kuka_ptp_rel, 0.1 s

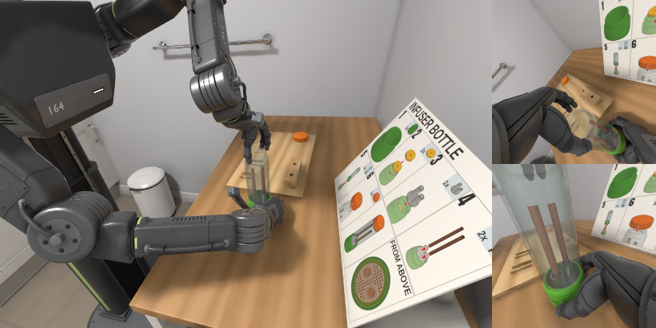R joints 33 6 -33 54 81 -60 -20, 517 40 18, -46 61 -65, 80 60 0, 56, tips 13 3 105, 20 72 105, 5 72 106, -9 36 47, -19 36 42. L joints 112 -3 -134 87 99 -81 151, 512 50 185, 0 0 -100, -33 -94 0, 58, tips 13 -4 104, 20 -75 106, 6 -75 105, -8 -33 55, -18 -33 50. Torso joints 784. Base. Camera 621 -419 471, -24 80 -55, 97 23 -8

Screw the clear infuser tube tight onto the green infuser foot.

R: GRIP(41.4)
L: PTP_REL {A1 0.01, A2 -0.04, A3 -0.02, A4 -0.10, A5 0.05, A6 -0.06, A7 -0.12}
L: GRIP(57.1)
